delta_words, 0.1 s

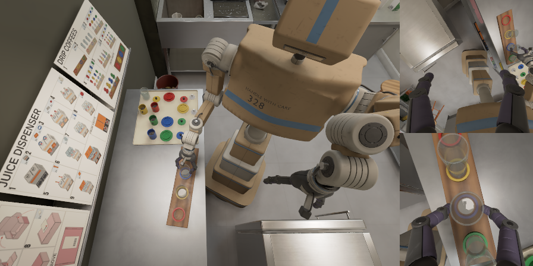R -82 1036 312, -16 91 -39, -92 0 38, 53, tips 0 -34 146, 0 35 147. L 271 576 103, 0 100 0, -88 0 47, 126, tips 0 75 146, 0 -74 147. Base. Camera 1134, 0 89 46, 100 0 0

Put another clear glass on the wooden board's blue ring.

R left 1 down 3 close 15t500511498i500483497 L right 0 tipaway 0 B500500500
